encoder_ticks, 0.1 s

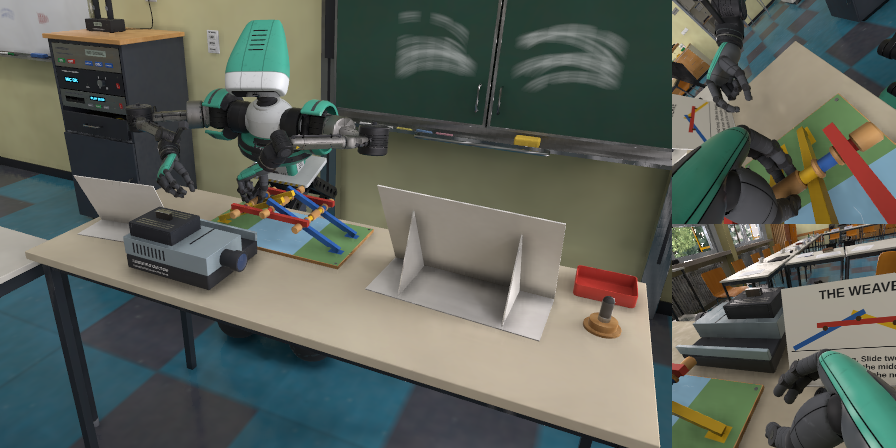R joints 106 57 -87 121 60 -39 95, 566 -20 84, 3 74 -68, 100 -3 2, 28, tips 15 25 124, 24 68 125, 6 68 125, -10 40 66, -21 39 59. L joints 121 63 -94 99 127 -74 -59, 524 199 76, 3 -1 -100, 1 100 -1, 16, tips 15 -30 124, 24 -61 125, 6 -61 125, -10 -43 56, -22 -42 51. Torso joints 113. Base. Camera 1819 1057 715, -83 -37 -42, -42 91 2
3255,2699,1054,3419,2735,1609,3128,28,15,25,124,24,68,125,6,68,125,-10,40,66,-21,39,59,3423,2770,973,3170,3495,1209,1382,16,15,-30,124,24,-61,125,6,-61,125,-10,-43,56,-22,-42,51,113,0,0,2048

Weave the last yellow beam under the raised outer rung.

3255,2699,1054,3419,2735,1609,3128,28,15,26,124,24,67,125,6,68,125,-10,40,66,-21,39,59,3424,2770,974,3170,3496,1208,1383,2,16,-35,123,24,-58,125,6,-58,124,-11,-43,56,-22,-42,51,113,0,0,2048
